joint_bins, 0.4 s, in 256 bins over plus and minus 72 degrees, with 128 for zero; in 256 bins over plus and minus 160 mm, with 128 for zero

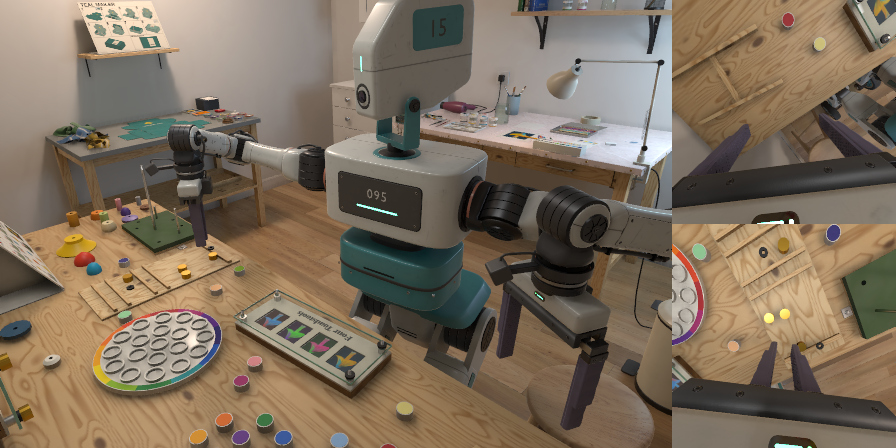R joints 100 97 -77 124 -77 110 73, 287 -434 91, 0 0 -100, -71 -71 -1, 26. L joints 138 80 -115 114 -72 107 0, 346 394 125, -1 -1 -100, -58 -82 2, 128. Torso joints 197. Base. Camera 907 479 617, -71 -55 -43, -60 80 -3

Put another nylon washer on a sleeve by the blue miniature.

117 156 130 132 123 119 102 51 127 128 128 128 127 127 128 255 131 128 128 128
